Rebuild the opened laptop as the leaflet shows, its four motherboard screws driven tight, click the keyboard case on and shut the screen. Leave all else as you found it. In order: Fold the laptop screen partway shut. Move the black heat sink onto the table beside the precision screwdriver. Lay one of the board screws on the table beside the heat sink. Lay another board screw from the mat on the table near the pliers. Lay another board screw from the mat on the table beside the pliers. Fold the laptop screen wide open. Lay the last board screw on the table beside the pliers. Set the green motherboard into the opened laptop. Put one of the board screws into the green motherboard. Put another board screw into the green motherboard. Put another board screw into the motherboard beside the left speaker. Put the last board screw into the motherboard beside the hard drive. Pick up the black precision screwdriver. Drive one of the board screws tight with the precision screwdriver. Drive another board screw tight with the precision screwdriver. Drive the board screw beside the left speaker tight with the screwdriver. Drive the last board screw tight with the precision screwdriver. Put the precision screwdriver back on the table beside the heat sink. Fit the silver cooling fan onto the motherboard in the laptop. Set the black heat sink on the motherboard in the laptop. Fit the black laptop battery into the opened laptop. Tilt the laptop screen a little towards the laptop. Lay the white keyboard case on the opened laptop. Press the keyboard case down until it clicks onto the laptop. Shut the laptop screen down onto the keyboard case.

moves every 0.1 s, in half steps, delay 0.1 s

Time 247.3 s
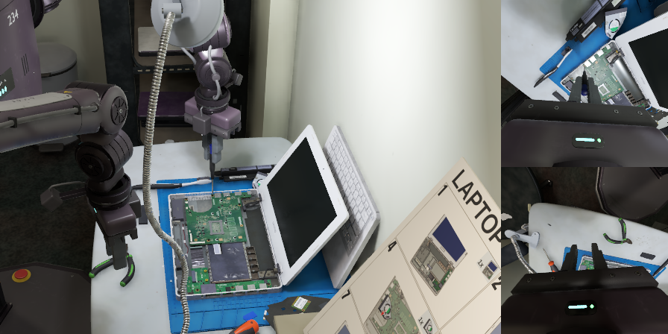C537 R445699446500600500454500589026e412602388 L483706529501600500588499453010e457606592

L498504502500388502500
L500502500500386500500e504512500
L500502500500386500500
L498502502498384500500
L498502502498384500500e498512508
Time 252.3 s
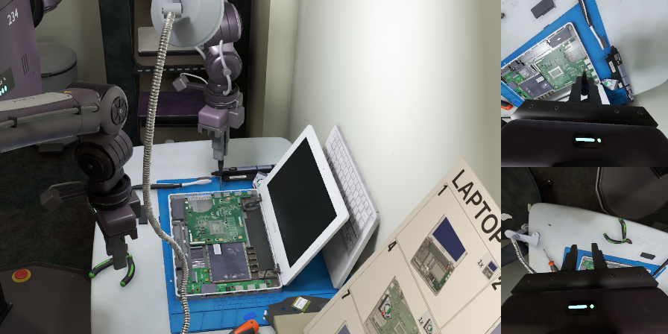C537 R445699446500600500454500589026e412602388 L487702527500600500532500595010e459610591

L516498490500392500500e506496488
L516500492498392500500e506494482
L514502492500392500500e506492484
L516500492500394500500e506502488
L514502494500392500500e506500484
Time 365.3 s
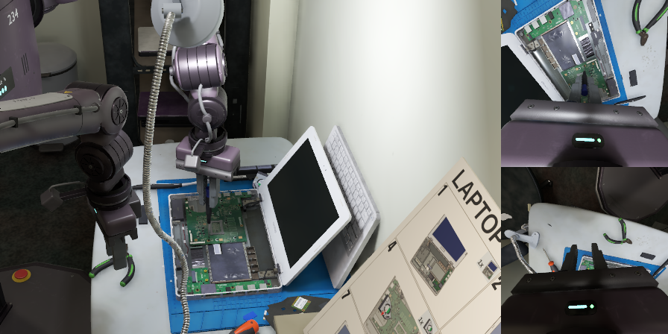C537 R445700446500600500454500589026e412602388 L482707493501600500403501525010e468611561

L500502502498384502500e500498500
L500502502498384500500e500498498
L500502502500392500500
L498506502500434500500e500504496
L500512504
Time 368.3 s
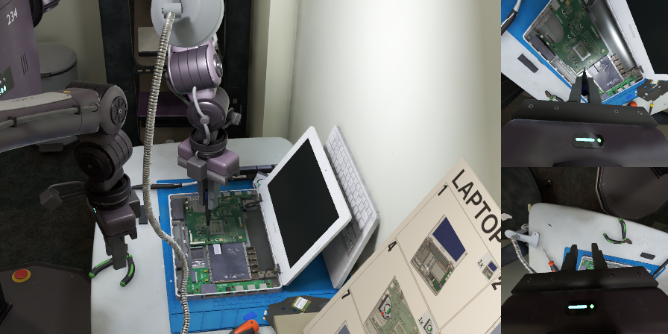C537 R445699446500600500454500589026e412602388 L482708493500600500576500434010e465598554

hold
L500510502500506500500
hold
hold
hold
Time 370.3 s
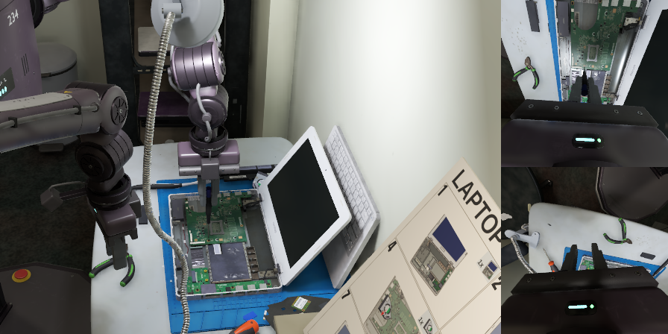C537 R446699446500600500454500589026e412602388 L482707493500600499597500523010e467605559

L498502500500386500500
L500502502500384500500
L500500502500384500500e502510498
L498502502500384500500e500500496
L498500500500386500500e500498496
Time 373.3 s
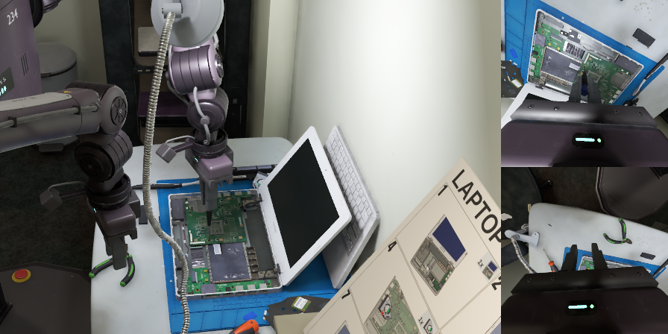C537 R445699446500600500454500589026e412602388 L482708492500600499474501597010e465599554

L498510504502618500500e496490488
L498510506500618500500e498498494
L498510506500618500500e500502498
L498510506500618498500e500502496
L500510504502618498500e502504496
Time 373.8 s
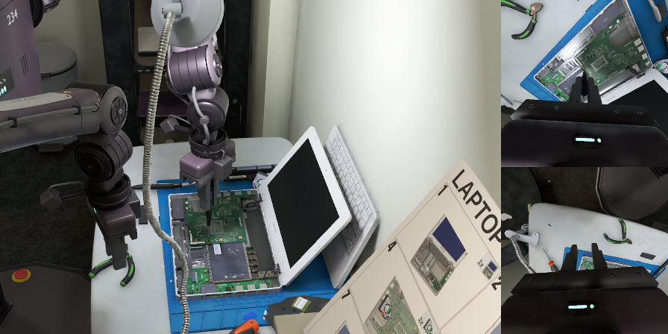C537 R445699446500600500454500589026e412602388 L482708493500600499567500574010e465598554

L500510504502618500500e500502494
L502510504502618500500e498498492
L500510504500618500500e498496494
L500510504500618498500e500500496
L500510504500618498500e502506498
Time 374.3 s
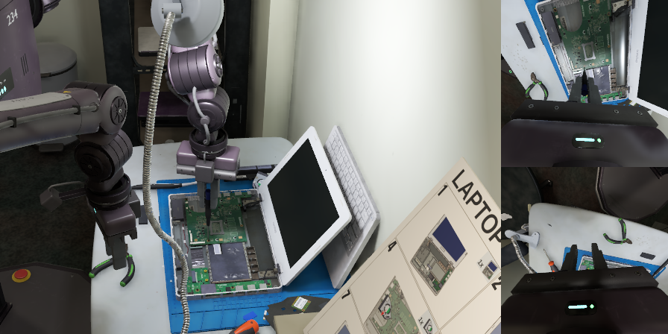C537 R445699446500600500454500589026e412602388 L482708493500600500593500462010e464597554

L500510504500610500500e500500494
L500510502500568500500e498496492
L500510502500524498500
L500510502500506498500
hold
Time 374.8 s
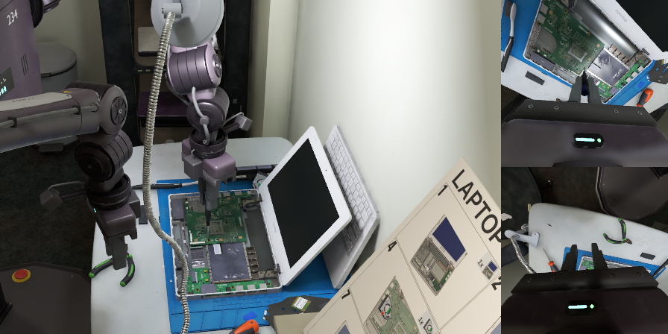C537 R445699446500600500454500589026e412602388 L482708493500600500561500421010e464597553

hold
hold
L500504504
L500498502
L500496502
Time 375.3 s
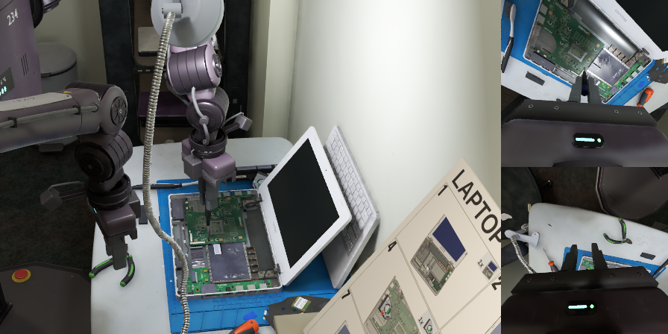C537 R445700446500600500454500589026e412602388 L482708493501600500561499421010e464597553

L500494502500492500500
L498496504500452500500
L498500502500408500500
L498502502498388500500
L500502502498384500500
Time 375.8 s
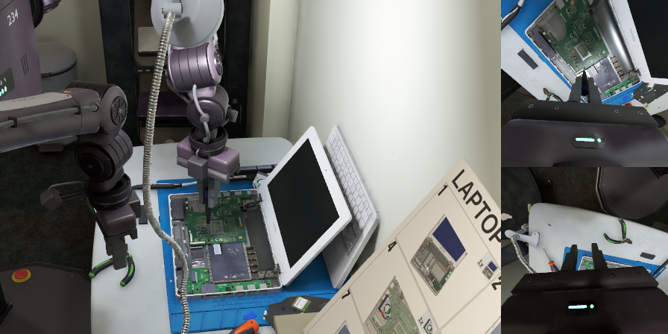C537 R446699446500600500454500589026e412602388 L482707493501600500595499468010e466601557

L500502502500386500500
L498502502500386500500
L498502502498386500500e506524508
L498502502498392500500
L498506502500434500500
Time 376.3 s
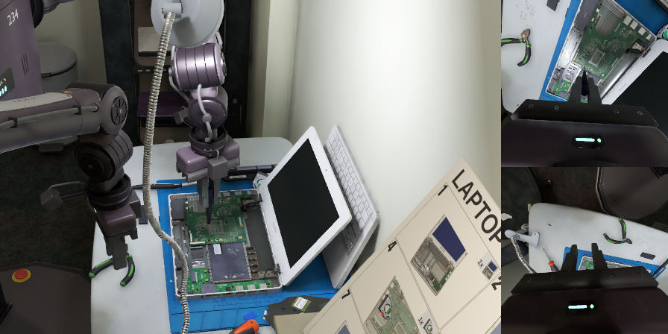C537 R445699446500600500454500589026e412602388 L482707493501600499579500562010e467608560

L500512502500478500500
L500514500
L498514502500508500500
L498514502500550500500
L498514502500594500500e496478488
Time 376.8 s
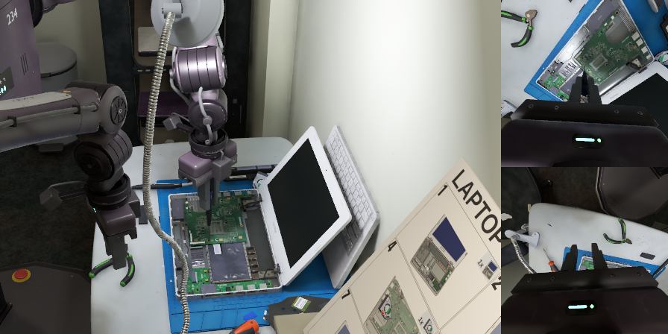C537 R445699446500600500454500589026e412602388 L482708493501600500576500565010e468610559

L498514502500614500500e494472484
L498514502500618500500e492470482
L498514504500618500500e490468480
L498514504500618500500
L500514504500620500500
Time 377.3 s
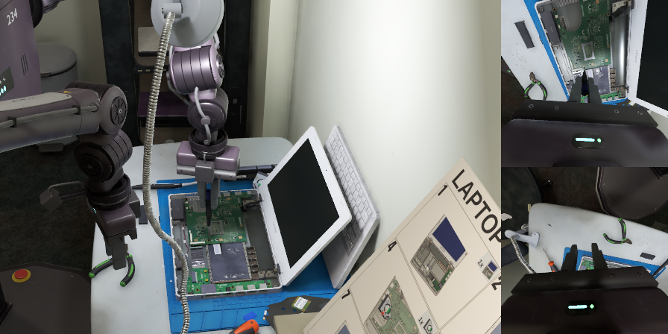C537 R445699446500600500454500589026e412602388 L482708493501600500596499473010e466602556

L500514504502610500500
L498514504502568500500
L498514504500526500500
hold
hold
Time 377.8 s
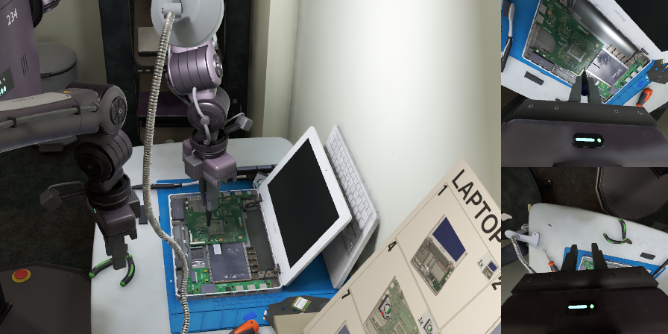C537 R445699446500600500454500589026e412602388 L482708492500600499561499421010e464597553

hold
L498506506
L498496506
L498492504
L498490502500492500500
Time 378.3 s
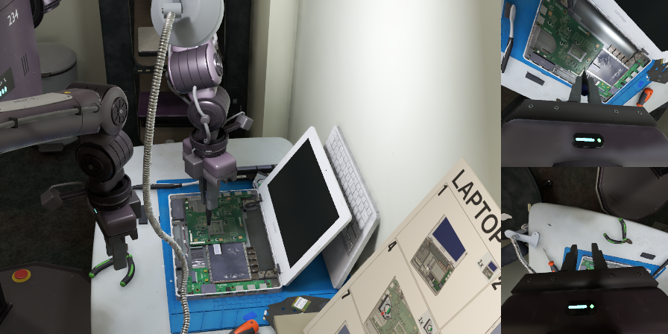C537 R446700446500600500454500589026e412602388 L482707493500600499561499421010e464597554

L498492502500452500500
L498494502500408500500
L498500502500388500500
L500502502500384500500
L500502502500384500500e508522508
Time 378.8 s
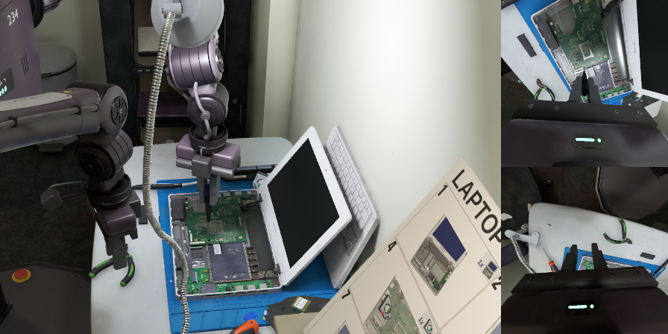C537 R446699446500600500454500589026e412602388 L482705493500600500600500490010e466602558

L498502502500386500500
L496502502500386500500
L498502502498394500500
L500502502498434500500
L500502502500478500500
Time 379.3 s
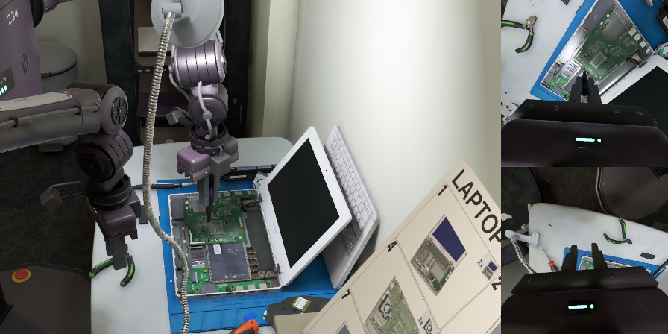C537 R445699446500600500454500589026e412602388 L482706493500600499569500573010e468608560

hold
hold
L498504502
L498508502
L498510502
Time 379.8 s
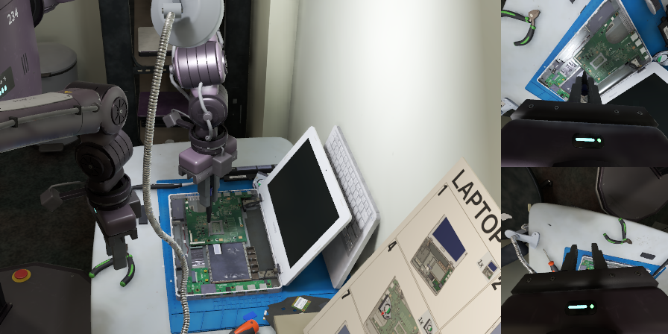C537 R445699446500600500454500589026e412602388 L482706493500600500566500575010e468609560

L498512502
L498510502
L498508502
L498506502
L498508502
L498510502
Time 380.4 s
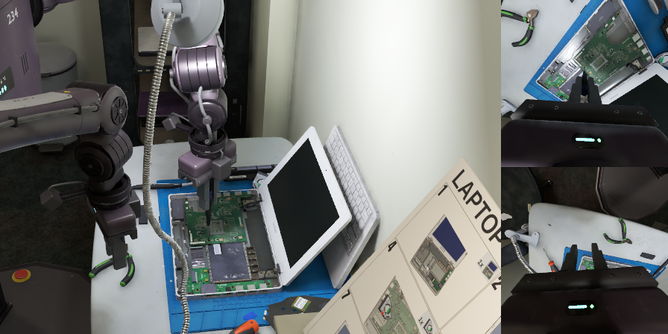C537 R445699446500600500454500589026e412602388 L482708493500600500566500575010e468610560

L498512502
hold
hold
hold
hold
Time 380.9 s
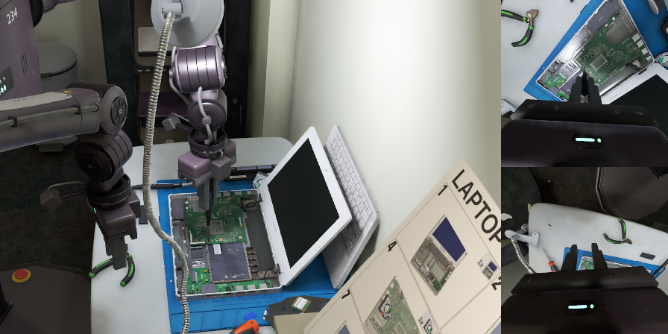C537 R445699446500600500454500589026e412602388 L482708493500600500566500575010e468610560

hold
hold
hold
hold
hold
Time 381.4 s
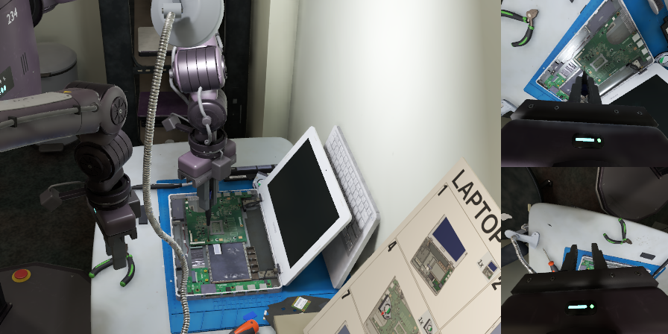C537 R445699446500600500454500589026e412602388 L482708493500600500566500575010e468610560

hold
hold
L498512502500524500500
L498512502500548500500
L498512502500558500500e496482490
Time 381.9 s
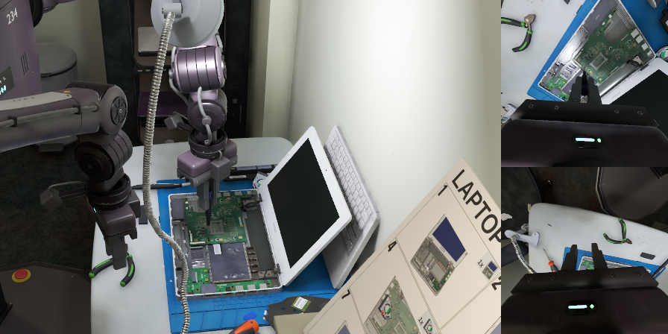C537 R445699446500600500454500589026e412602388 L482708493500600500574500567010e468610560

L498512504500560500500
L498512504500558500500
L498512504500558500500
L498512504500560500500
L498512504500560500500
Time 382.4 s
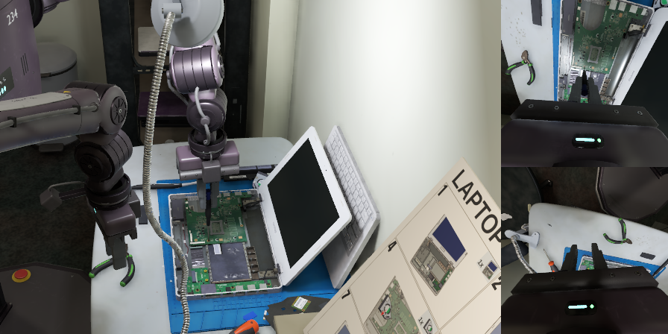C537 R445699446500600500454500589026e412602388 L482708493501600500599499512010e467605558

L498512504500558500500
L498512504500558500500
L498512504502560500500
L498512504502560500500e494482482
L498512504500558500500e494484484
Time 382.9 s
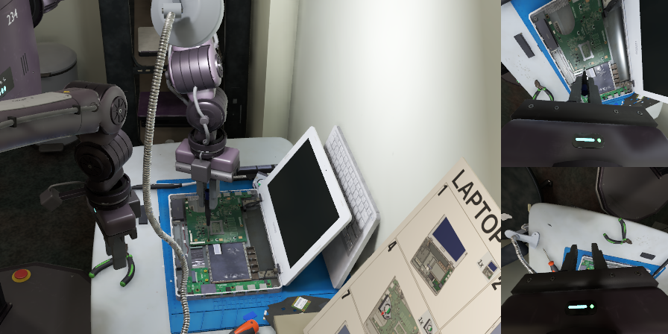C537 R445699446500600500454500589026e412602388 L482708493501600500593499463010e466602556

L498512504500558500500e494484484
L498512504502560500500
L498512504502556500500
L498512504500534500500
hold
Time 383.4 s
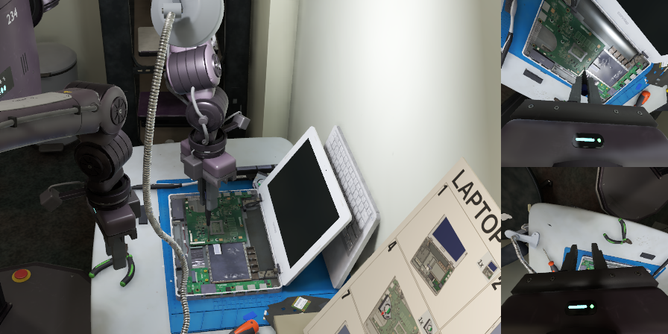C537 R445699446500600500454500589026e412602388 L482708493501600499563499422010e464597553

L498512504500504502500
hold
hold
hold
hold
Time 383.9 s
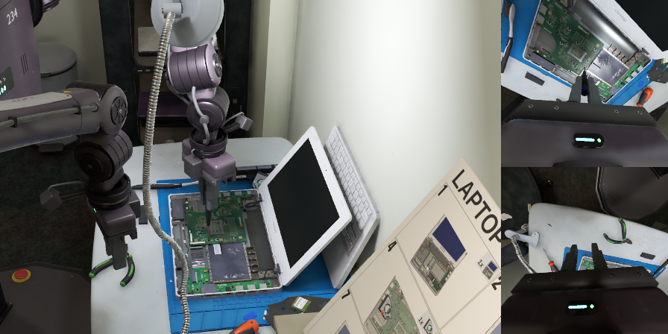C537 R445699446500600500454500589026e412602388 L482708493501600499561499421010e464596553

hold
hold
hold
L496512504502500500500
hold
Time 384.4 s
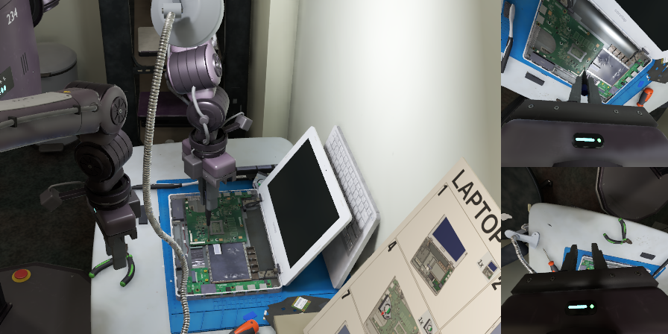C537 R445699446500600500454500589026e412602388 L482708493501600499561499421010e464596553

hold
hold
hold
hold
hold
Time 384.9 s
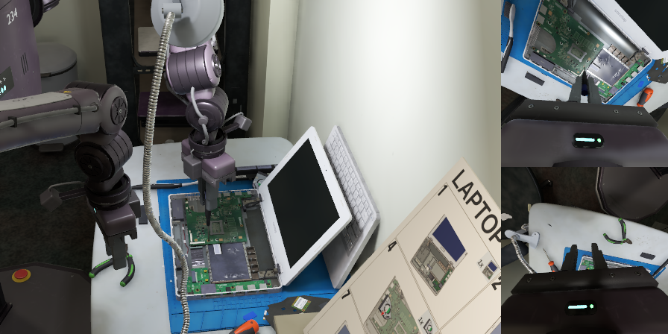C537 R445699446500600500454500589026e412602388 L482708493501600500561499421010e464596553

hold
hold
hold
hold
hold
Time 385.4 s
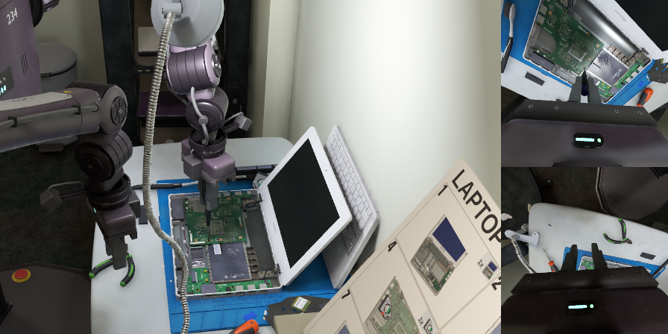C537 R445699446500600500454500589026e412602388 L482708493501600500561499421010e464596553

hold
hold
hold
hold
hold
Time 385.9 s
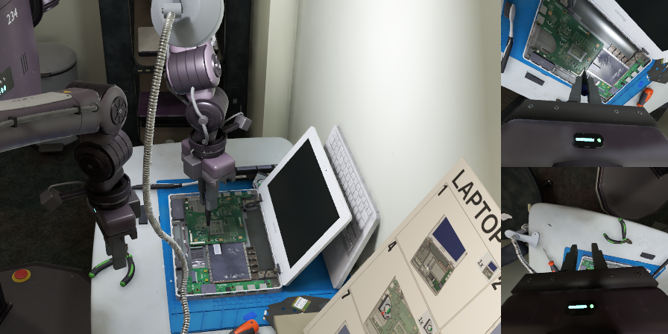C537 R445699446500600500454500589026e412602388 L482708493501600500561499421010e464596553

hold
hold
hold
hold
hold
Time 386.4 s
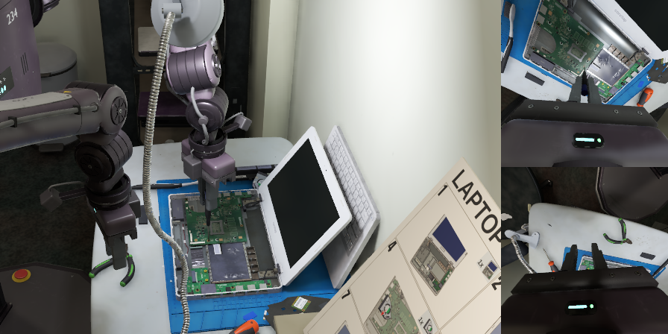C537 R445699446500600500454500589026e412602388 L482708493501600500561499421010e464596553

hold
hold
hold
hold
hold
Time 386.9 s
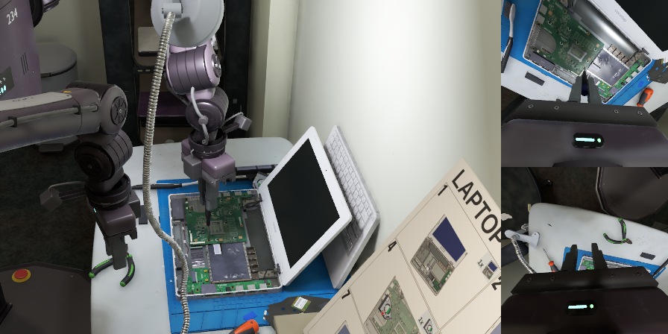C537 R445699446500600500454500589026e412602388 L482708493501600500561499421010e464596553

hold
hold
L498508504
L498502504
L496488504500496502500
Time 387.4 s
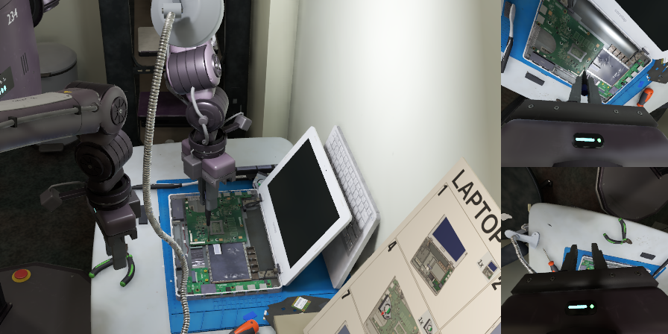C537 R445699446500600500454500589026e412602388 L482708493501600500561499421010e464596553

L496472504500490502500
L494466506498476504500
L490472506498458506500
L488482506498438510500
L486492506496424512500
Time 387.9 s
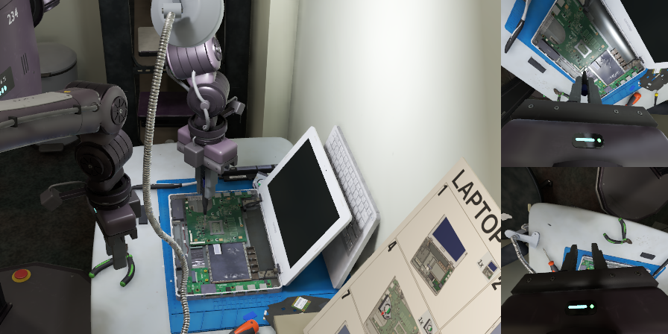C537 R445699446500600500454500589026e412602388 L480701494497600498579501439010e463594557

L486498506496418512500
L486500506496416512500
L484500506496414512500
L486500506496414514500
L486498506496416514500e497520538
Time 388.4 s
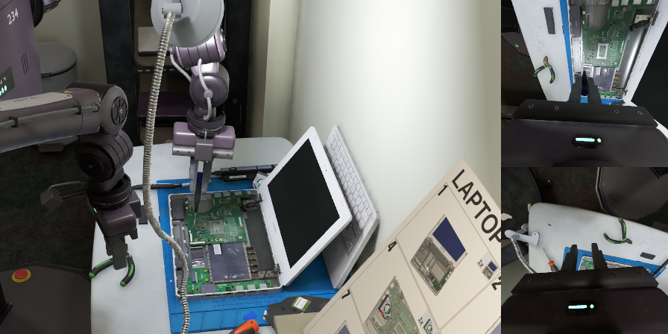C537 R445699446500600500454500589026e412602388 L477699495490599488598512514010e465602568

R498502502500502500500 L488498506498416514500
R500500506502506500500 L486498504500416516500
R502500510504512498500 L486500506502416520500
R502502518508524498500 L486500508502418524500
R501500526514536500500 L486498508503418526500
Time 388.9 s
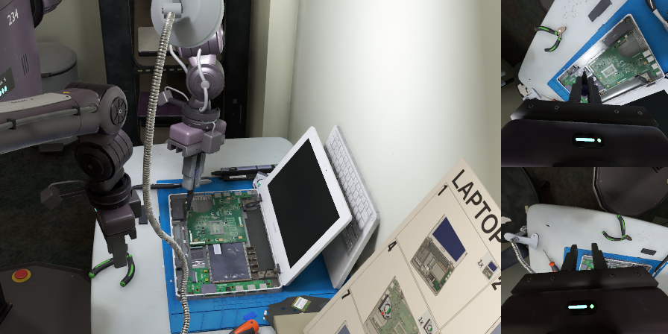C537 R446699447501600503461498592026e412602387 L473699496488597478554525580010e464609579

R503498532518544500500 L484498506505420528500e496514522
R505498536518550498500 L484498506505420530500
R507498536518552498500 L486498506503420530500
R507498536520552500500 L486500506503420530500
R507498536520552500500 L486498506503420532500
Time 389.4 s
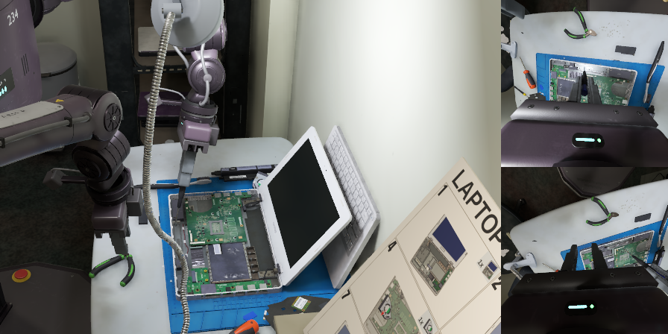C537 R447699456506598518505481598026e409607384 L469698497481593469475526593010e462616587

R507496536520552502500e484512488 L486498504505420532500
R507496536522550506500e484510488 L486498504507420532500
R505498536524548508500 L488498506507422534500
R505498536524548510500 L488498508509424538500e490512524
R505496536524548512500 L486498508511426542500e492510518
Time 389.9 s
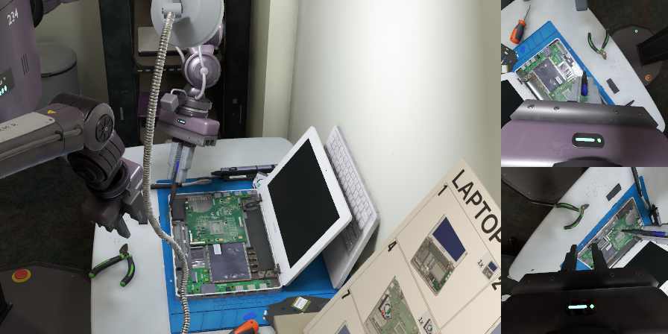C537 R449697465513593534551464578026e406612381 L466697498479589459412502548010e458623596

R505496536526548513500 L484498506511428544500e488516516
R507496536526548513500 L484498506511428546500e488516518
R507498536526546513500 L486498506513428546500e490514516
R505496536526546515500 L486498506513428546500e484516520
R507496534528544519500 L486498506511428548500e482516524
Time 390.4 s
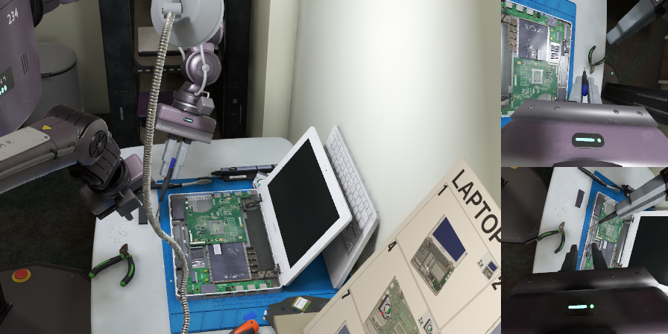C537 R451696475520585548583459537026e403618379 L462696499473583452411459480010e454627601

R507496534530542521500 L488498506511430546500
R505496536530542523500 L490498506511436542500
R505496536530540523500 L492498506509444536500
R505496536532538523500 L492500504505460526500
R507496534532538523500 L496500502504476516500
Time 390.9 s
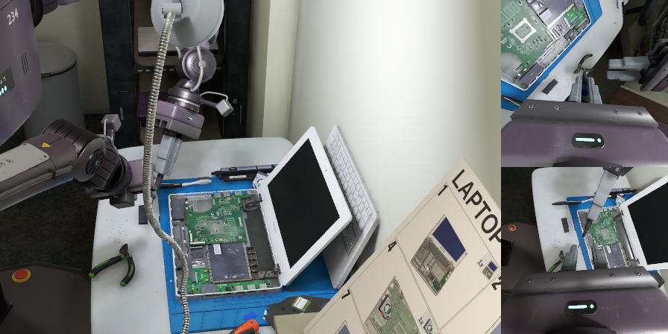C537 R453694485525574562596475490026e402624378 L459695500473577443459437434010e448632608

R507494530528536523500 L498500502502488508500
R505496526524530518500
R502500520518520512500e494510498
R502500512512514508500e496500498
R502500506 L500502502
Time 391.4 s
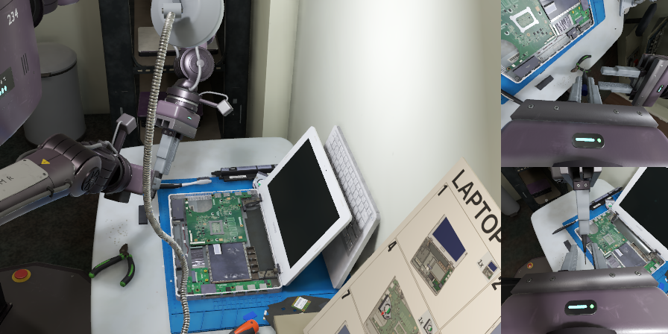C537 R454693491532565569592498460026e401630378 L458694500473577441468436430010e447632609

hold
hold
hold
R500506506
R502510510
R506514516
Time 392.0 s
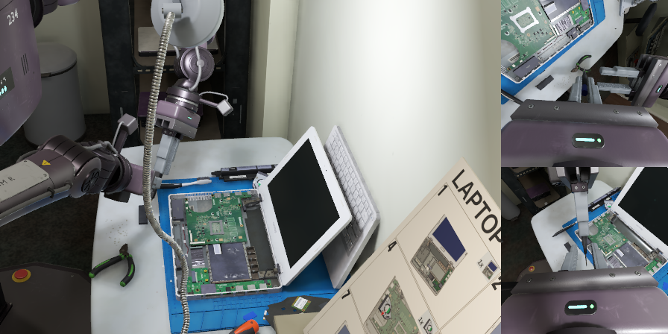C537 R455693492532564570591499459026e402630378 L459694500473577441468436430010e447632609

R508520520
R510520522
R508518520
R506514514
R502510510
